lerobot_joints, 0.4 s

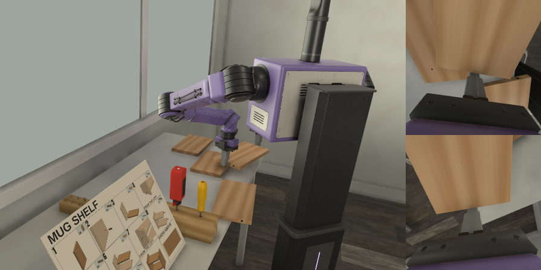R joints 47 28 118 75 20 102 -113, 552 -170 830, 2 -2 -100, 86 51 0, 0. L joints 60 37 85 106 33 92 -11, 391 97 827, -1 2 -100, -85 -52 0, 0. Torso joints 845. Base. Camera -857 740 1458, 87 -36 -34, -36 -93 7
{"right_j1.pos": 46.9, "right_j2.pos": 27.6, "right_j3.pos": 118.5, "right_j4.pos": 74.8, "right_j5.pos": 19.6, "right_j6.pos": 102.1, "right_j7.pos": -113.1, "right_grip.pos": 0, "left_j1.pos": 60.0, "left_j2.pos": 36.7, "left_j3.pos": 84.7, "left_j4.pos": 106.5, "left_j5.pos": 32.5, "left_j6.pos": 91.8, "left_j7.pos": -11.1, "left_grip.pos": 0, "t1.pos": 845.2, "forward.pos": 0.0, "left.pos": 0.0, "turn_left.pos": 0.0}

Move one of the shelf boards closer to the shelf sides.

{"right_j1.pos": 45.8, "right_j2.pos": 28.2, "right_j3.pos": 115.9, "right_j4.pos": 72.3, "right_j5.pos": 24.0, "right_j6.pos": 96.2, "right_j7.pos": -128.2, "right_grip.pos": 0, "left_j1.pos": 51.3, "left_j2.pos": 26.0, "left_j3.pos": 83.9, "left_j4.pos": 106.3, "left_j5.pos": 20.6, "left_j6.pos": 95.4, "left_j7.pos": 14.7, "left_grip.pos": 0, "t1.pos": 844.7, "forward.pos": 0.0, "left.pos": 0.0, "turn_left.pos": 0.0}
